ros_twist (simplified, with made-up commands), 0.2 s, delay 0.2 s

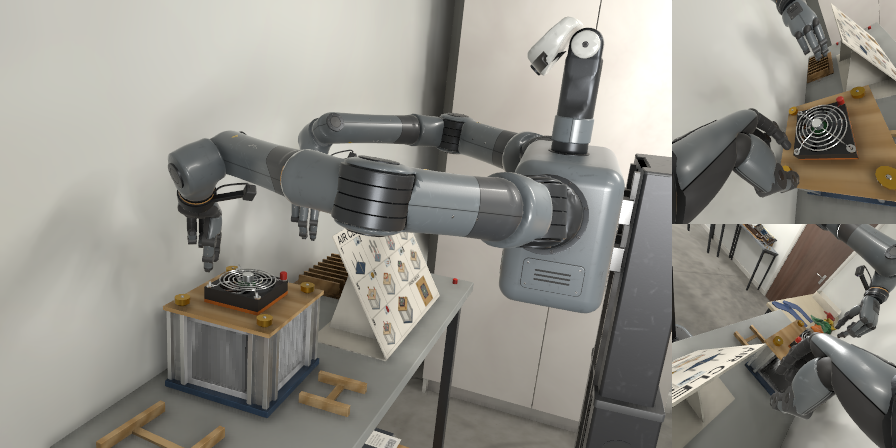R 566 -95 262, 0 0 -100, -21 98 0, 28, tips 16 25 124, 26 69 125, 6 69 125, -13 40 67. L 640 220 282, 0 0 -100, -47 88 0, 19, tips 17 -21 124, 26 -71 126, 6 -44 75, -13 -41 66. Base. Camera 61 1182 697, 32 -90 -29, -94 -35 6

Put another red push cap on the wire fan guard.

right_twist: {linear: {x: 0.019, y: -0.234, z: -0.001}, angular: {x: -0.01, y: 0.01, z: -0.69}}
right_gripper: {position: 0.027}
right_thumb: {thumb_x: 0.000, thumb_y: 0.000, thumb_z: 0.000}
right_index: {index_x: 0.000, index_y: 0.000, index_z: 0.000}
right_middle: {middle_x: 0.000, middle_y: 0.000, middle_z: 0.000}
right_ring: {ring_x: 0.000, ring_y: 0.000, ring_z: 0.000}
left_twist: {linear: {x: 0.000, y: 0.000, z: 0.000}, angular: {x: 0.00, y: 0.00, z: 0.00}}
left_gripper: {position: 0.020}
left_thumb: {thumb_x: 0.000, thumb_y: 0.000, thumb_z: 0.000}
left_index: {index_x: 0.000, index_y: 0.000, index_z: 0.000}
left_middle: {middle_x: 0.000, middle_y: 0.000, middle_z: 0.000}
left_ring: {ring_x: 0.000, ring_y: 0.000, ring_z: 0.000}
cmd_vel: {linear: {x: 0.000, y: 0.000}, angular: {z: 0.00}}
